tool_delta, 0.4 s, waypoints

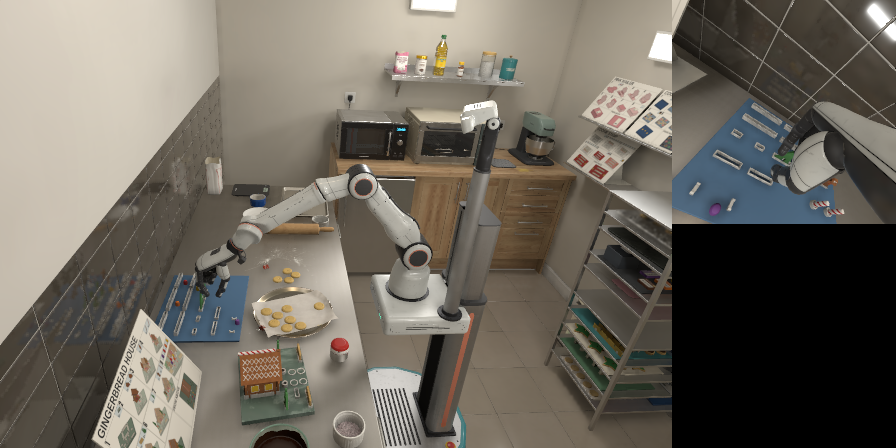R -388 992 1316, -4 100 -1, -100 -4 -5, 8, tips 22 43 176, 23 84 177, 9 62 104, -14 57 93, -30 55 84. Base. Camera 1100, 3 46 89, 100 -6 0

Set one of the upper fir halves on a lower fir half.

R455552499498500505496t500504500i499501500m500500501r499500501l500500501 B500500500
